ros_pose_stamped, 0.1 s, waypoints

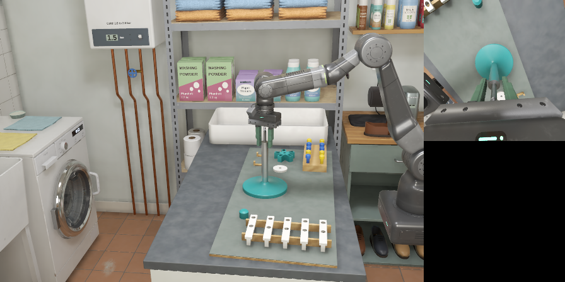R 608 -32 194, 0 1 -100, 91 -42 0, 34. Base. Camera 544 1570 819, 15 -92 -36, -99 -14 -4
pose: {position: {x: 0.6082, y: -0.0323, z: 0.1945}, orientation: {x: -0.844, y: -0.537, z: -0.003, w: 0.001}}
gripper: {position: 0.0341}
base: {forward: 0.0000, left: 0.0000, turn_left: 0.000}

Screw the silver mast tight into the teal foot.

pose: {position: {x: 0.6075, y: -0.0321, z: 0.1951}, orientation: {x: -0.542, y: -0.841, z: -0.002, w: 0.002}}
base: {forward: -0.0002, left: -0.0001, turn_left: 0.000}
